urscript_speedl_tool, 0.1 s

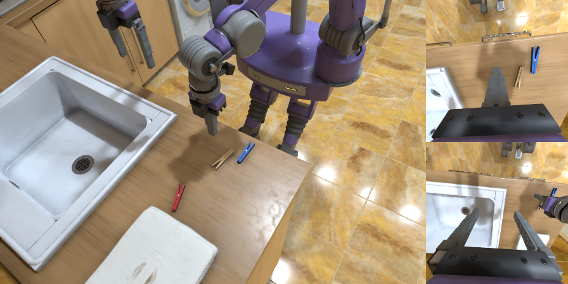R -229 444 580, 0 100 0, 83 0 -56, 80. L -67 630 492, 0 100 0, 82 0 -58, 0. Camera 674, -8 81 58, 99 10 0

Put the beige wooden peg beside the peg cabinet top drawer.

speedl(in_tool([0.000, 0.000, 0.000, 0.00, 0.00, 0.00]), a=5) # right
rq_move(0) # right
speedl(in_tool([-0.012, 0.036, -0.010, 0.00, 0.00, 0.21]), a=5) # left
rq_move(128) # left
